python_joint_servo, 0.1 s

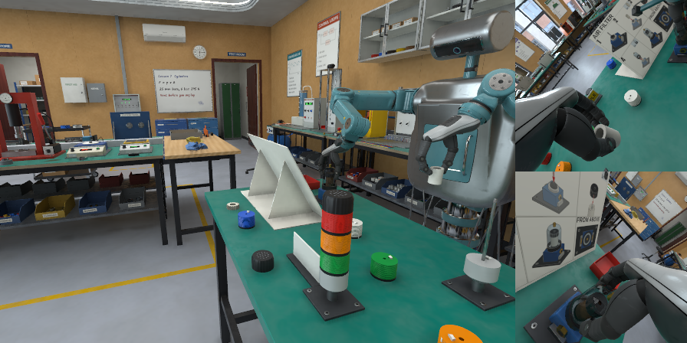R joints 103 23 -111 98 75 -104 154, 494 -187 115, 0 1 -100, 19 -98 -1, 58, tips 15 10 124, 24 83 125, 6 84 125. L joints 54 52 -29 132 59 -95 36, 447 220 225, 0 0 -100, -94 34 0, 21, tips 15 -29 124, 21 -63 125, 4 -67 125. Torso joints 288. Base. Camera 1084 731 398, -29 -92 -25, -95 31 -2
right.servo_j([1.796, 0.403, -1.930, 1.712, 1.317, -1.811, 2.680])
right.gripper.move(0.058)
right.move_thumb(0.015, 0.010, 0.124)
right.move_index(0.024, 0.083, 0.125)
right.move_middle(0.006, 0.084, 0.125)
left.servo_j([0.945, 0.902, -0.515, 2.310, 1.036, -1.665, 0.633])
left.gripper.move(0.021)
left.move_thumb(0.015, -0.029, 0.124)
left.move_index(0.021, -0.063, 0.125)
left.move_middle(0.004, -0.067, 0.125)
torso.move(0.288)
base.move(0.000, 0.000, 0.000)

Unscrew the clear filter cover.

right.servo_j([1.848, 0.330, -1.994, 1.581, 1.510, -1.812, 2.841])
right.gripper.move(0.049)
right.move_thumb(0.015, 0.011, 0.124)
right.move_index(0.024, 0.082, 0.125)
right.move_middle(0.006, 0.083, 0.125)
left.servo_j([0.955, 0.901, -0.510, 2.314, 1.044, -1.673, 0.637])
left.gripper.move(0.006)
left.move_thumb(0.015, -0.038, 0.122)
left.move_index(0.021, -0.059, 0.123)
left.move_middle(0.005, -0.062, 0.124)
torso.move(0.286)
